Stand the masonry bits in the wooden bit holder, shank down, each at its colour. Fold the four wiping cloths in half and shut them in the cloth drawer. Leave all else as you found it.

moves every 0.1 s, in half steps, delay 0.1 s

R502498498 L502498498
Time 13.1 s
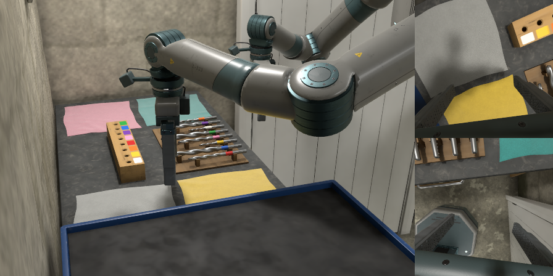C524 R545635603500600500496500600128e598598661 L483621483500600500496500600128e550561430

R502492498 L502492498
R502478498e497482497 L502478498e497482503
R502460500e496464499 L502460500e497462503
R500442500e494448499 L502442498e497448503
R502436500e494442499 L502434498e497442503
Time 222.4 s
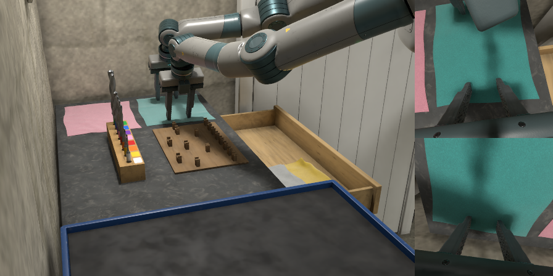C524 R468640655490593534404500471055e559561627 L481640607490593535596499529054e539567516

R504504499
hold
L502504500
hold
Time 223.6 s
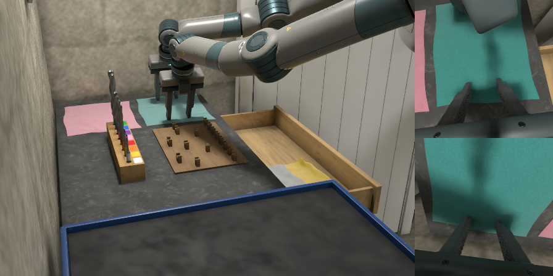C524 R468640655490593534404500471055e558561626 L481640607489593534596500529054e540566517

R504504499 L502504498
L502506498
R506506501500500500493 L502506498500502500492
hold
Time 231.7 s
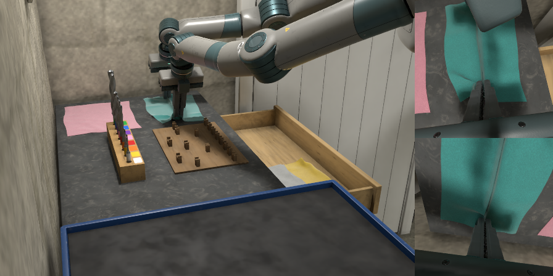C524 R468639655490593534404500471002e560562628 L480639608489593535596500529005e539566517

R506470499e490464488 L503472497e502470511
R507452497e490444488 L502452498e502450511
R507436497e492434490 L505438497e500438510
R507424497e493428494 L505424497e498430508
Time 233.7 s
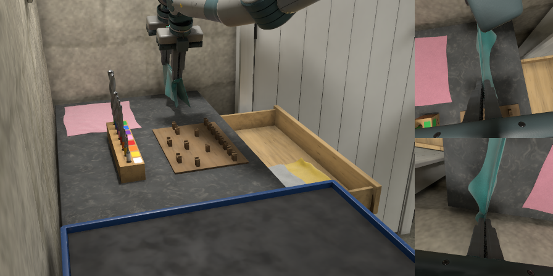C524 R468608655490593534404500471002e560531628 L480608608489593535596500529005e539535516

hold
hold
hold
hold
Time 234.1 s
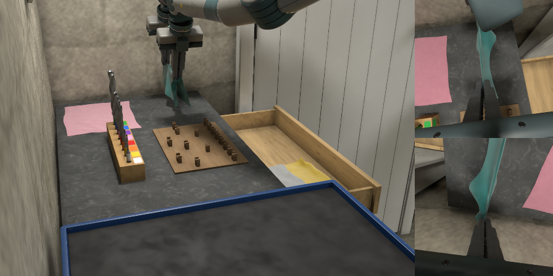C524 R468608655490593534404500471002e560531628 L480608608489593535596500529005e539535516

hold
hold
hold
hold
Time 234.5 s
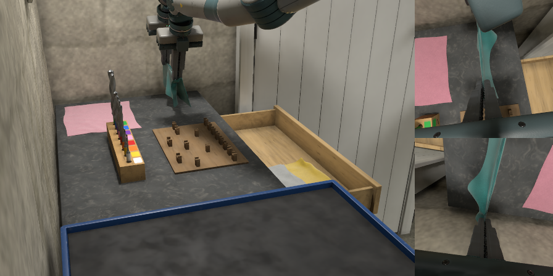C524 R468608655490593534404500471002e560531628 L480608608489593535596500529005e539535516

hold
hold
hold
hold
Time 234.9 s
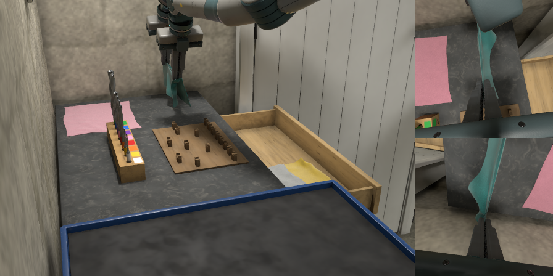C524 R468608655490593534404500471002e560531628 L480608608489593535596500529005e539535516

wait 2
R511496494 L511496494
R519496490 L519496490
R532496482 L532496482
R544496475 L546494475
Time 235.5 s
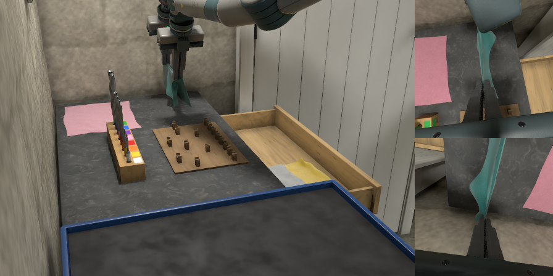C524 R469608655490593534404500471002e561532629 L481608607489593535596500529005e539536515

R557496465 L558494465498500500500
R564494458500502500500 L566494459
R568494451 L569494453
R568496449 L570496450500500500500
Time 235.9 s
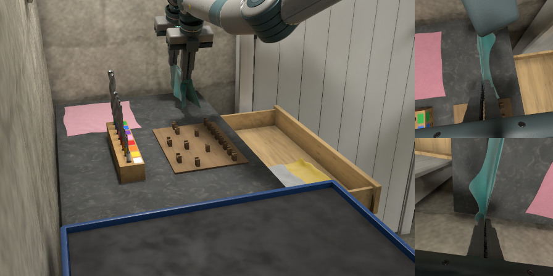C524 R476607650489593534404499471002e569541635 L489608603489593534596501529004e539541506

R565496444500500502500 L567496447500500502500
R562496442 L563496444500500502495
R556496438498498502500 L560496441498500502500
R555498436498498502500 L557496436498498502500
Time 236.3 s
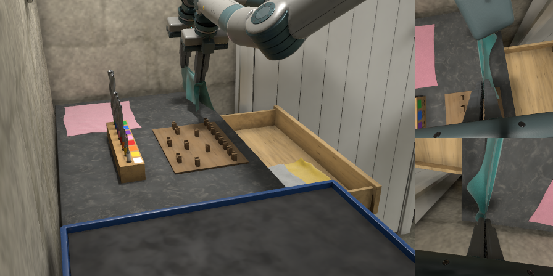C524 R486607642488593534404498471002e577550639 L499607595488593534596502529003e541548494

R551500433497498503500 L553498434497498503500
R549502433499498506500 L551502431499498504500e512520427
R549510435499498506500 L551510433499498506500e515520430
R548520439498498508500 L550520437498498508500
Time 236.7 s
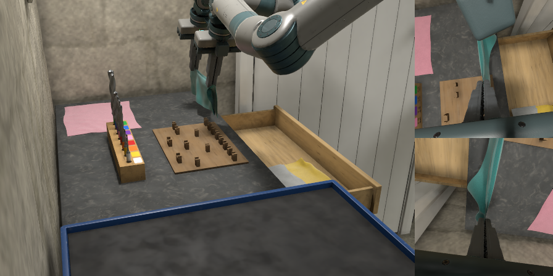C524 R494607632486593533405496470002e583556639 L508607586486593533595504530003e543552482

R546534448496496509500 L546536448496496509500
R541546460496496511500 L541546460496496511500
R532546476496496509500 L532548474496496509500
R523540489498496508500 L523540487496496507500
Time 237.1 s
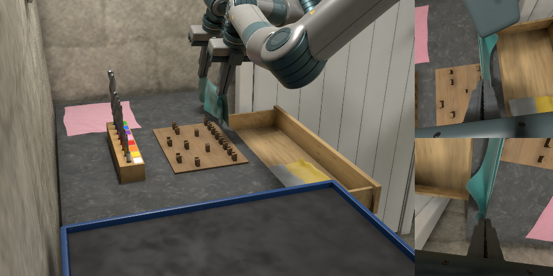C524 R501612623481593532405491469002e590562638 L515612577481593531594509532003e547556473

R519534498 L519534496499498506500
R520532502499498504500 L520532502499498504500
R523532505 L523534505
R527534508 L525534505
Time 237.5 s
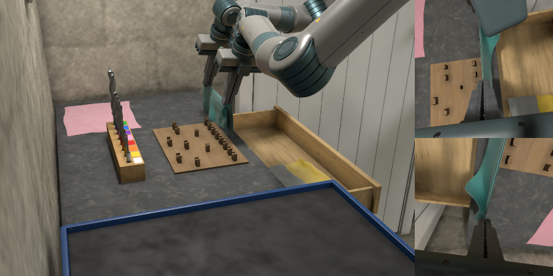C524 R504618622477592530406488467002e596566639 L518618575477593530594513533003e550560472

R527536508500500502500 L529536506500500502500
R529538508 L529536506
R529538506500498502500 L529536506499500504500
R529538506 L529538506
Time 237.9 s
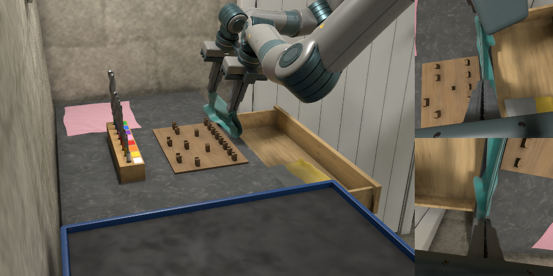C524 R508624623476592530407487467002e601568641 L522624577476592530593513533003e554563473

R529536506500498502500 L529538506
R529538508 L529538506500498502500
R529536508500500502500 L529538506
R529538508 L531538507
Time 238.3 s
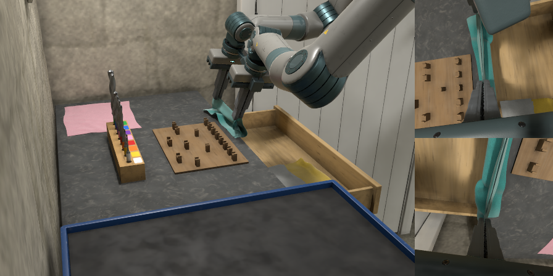C524 R513630625475592529407486466002e606570642 L526630578475592529593515533003e557566474

R531536509500500502500 L529536506
R531536507 L531536507
R533536507 L531536507
R531534507 L533534507500500502500
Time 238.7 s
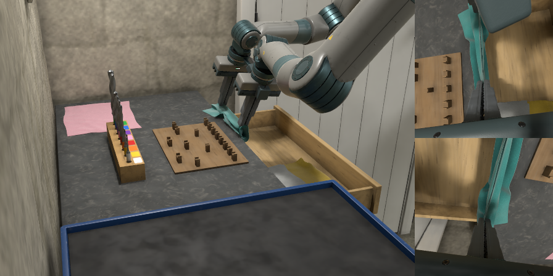C524 R517637626475592529407485466002e611572643 L531637579474592529593515534003e561569476

R535534509502500502500 L535532508
R535532509 L537530510
R537528510 L537528510e517514514
R541526511 L539526508e517514514
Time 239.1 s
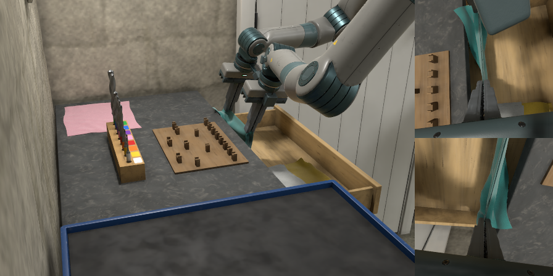C524 R522642628474592529407484466002e616573645 L536642581474592529593516534003e565572477

R541522511 L541524509e517514514
R545520512 L543520509
R545516512 L545518512
R545518512e539506510 L545518512
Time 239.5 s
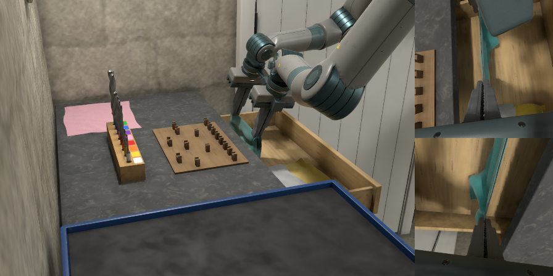C524 R528646629474592529407484466002e622575647 L542646583474592529593516534003e568575479

R543518511e539506508 L547520512
R543520511 L545520510
R543520511 L543520509
R543522511 L543522509
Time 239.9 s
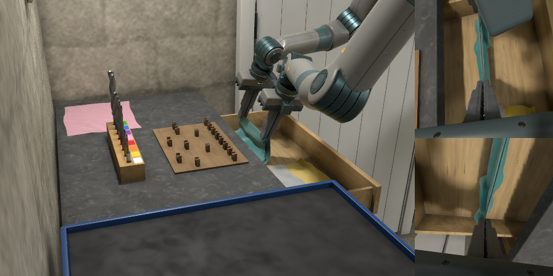C524 R535649631474592529407484466002e628575649 L549650585474592529593516534003e572577481

R543522511 L541522511
R543522511 L543522511
R543524511500500498500 L543524509
R541524509 L543524509
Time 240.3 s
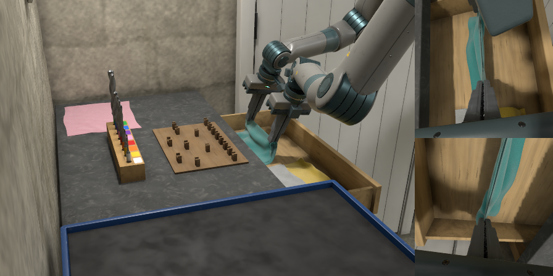C524 R542653633474592529407484466002e634576651 L555653587474592529593516534003e577580483

R541524509 L541524509500500498500
R543524511 L541524509
R541524511 L541524511
R541526511 L541524511
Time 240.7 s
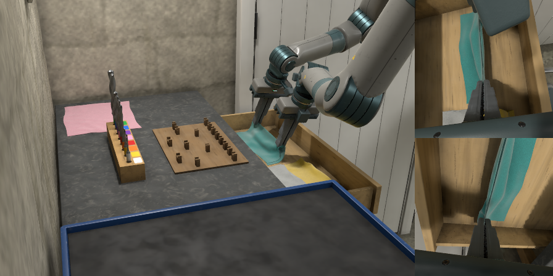C524 R548657635474592529407485466002e639575652 L562658589474592529593515534003e581582485

R539524508 L539524508
R535522508 L537520508
R529516506 L527516506e510502510
R520510504 L520512504e504500509
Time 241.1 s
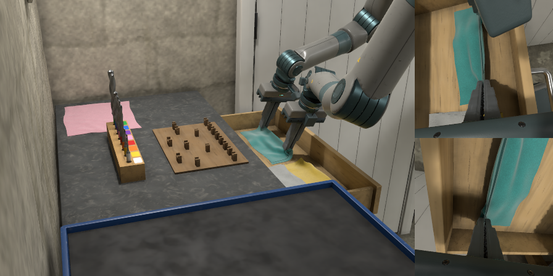C524 R554662637475592529407485466002e644575653 L568662590475592529593515534003e586583487

R512506503500500498500 L512506501e501500506
L506502499
hold
hold
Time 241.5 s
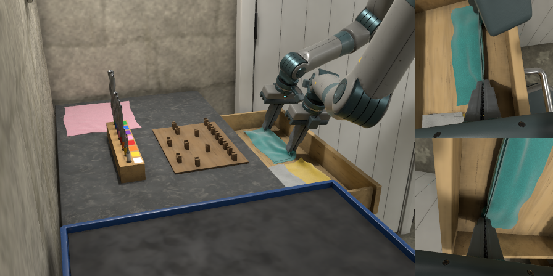C524 R557663638475592529407486466002e646575654 L570663591475592529593515534003e586584488

hold
hold
hold
R498498500 L500500498
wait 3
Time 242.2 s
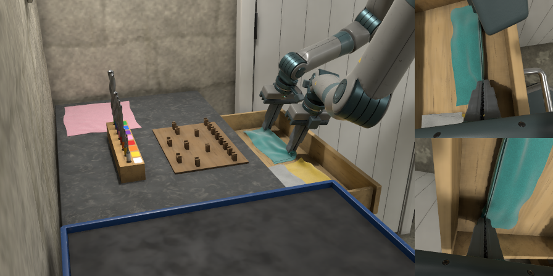C524 R556663638475592529407486466002e645575654 L570663591475592529593515534003e586584488

R497492497 L497494497
R493486496 L493488496
R483476494500500502500 L483478492
R477468491 L477468491
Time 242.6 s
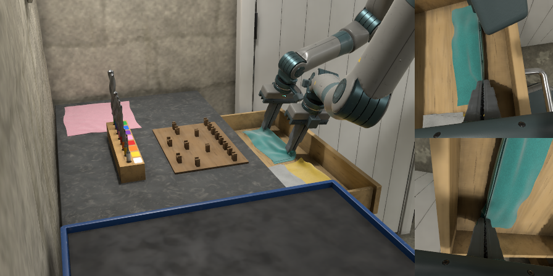C524 R556662638475592529407486466002e645575654 L570663591475592529593515534003e586584488

R470460489 L468460487500500502500
R464454488502500502500 L462454486
R458450487 L458450485499498504500
R458448487499498504500 L458448485
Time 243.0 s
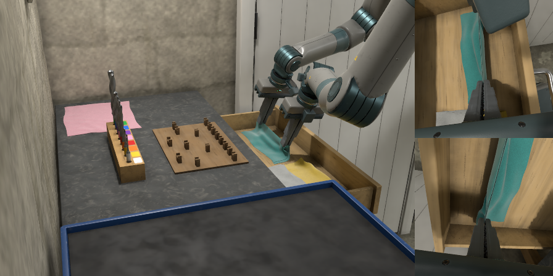C524 R551657636474592529407485466002e642575654 L564657589474592529593515534003e583582486

R456448486499498504500 L458448485497498503500
R456450486499498504500 L456448485
R454450484499498504500 L454450484497498503500
R452450484499498506500 L452452484499498506500
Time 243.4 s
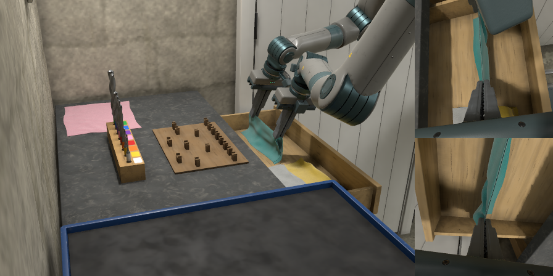C524 R543649634472592528408483466002e637574654 L558649587473592528592517534003e578580484

R450452483499498506500 L450454483499498506500
R448456483498498508500 L448458483498498508500e465480491
R446460482498498508500 L445462480498496508500
R443466482498496510500 L443466480498496510500
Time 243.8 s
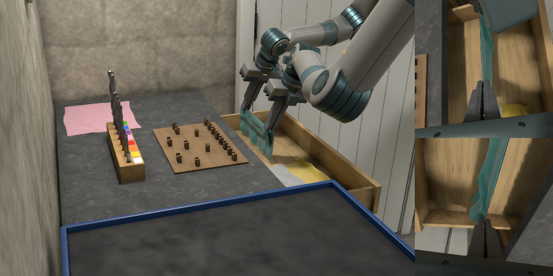C524 R536642632469591527409480465002e632573653 L550642585469591527591520535003e573578482

R439472481498496510500 L441472479498496510500
R439476481498496510500 L439476479496496509500
R443482482498496510500e466504478 L443482480496496509500
R450486483 L451488481496496507500
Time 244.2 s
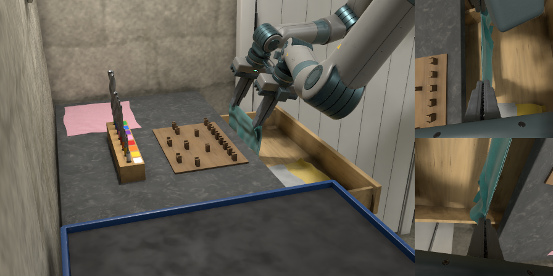C524 R526638629465590525410475463002e626573652 L540638582464590525590525537003e569575480

R464490488499498506500 L462492486
R475492491 L473494490499498504500
R487496495499500504500
hold
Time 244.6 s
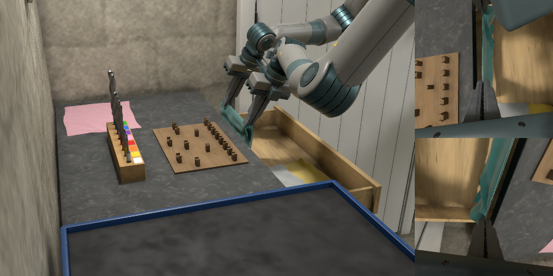C524 R520637627462589524411472463002e622573649 L534637580462589524588528538003e566573480

hold
hold
hold
hold
